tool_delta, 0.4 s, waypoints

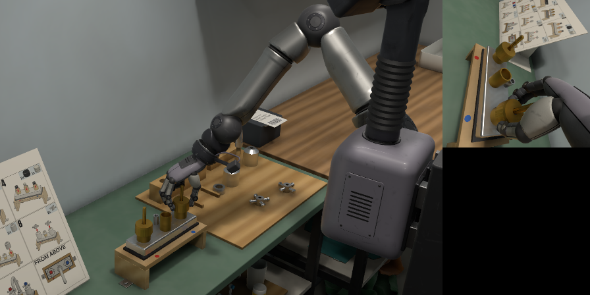R -34 805 1319, 1 100 0, -96 0 -27, 31, tips 12 17 104, 20 60 105, 5 60 105, -8 34 49. Base. Camera 928, 3 45 89, 100 -7 0

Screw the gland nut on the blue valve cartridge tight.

R499499500500499624485t503517496i499492498m500492497r500501499 B500500500
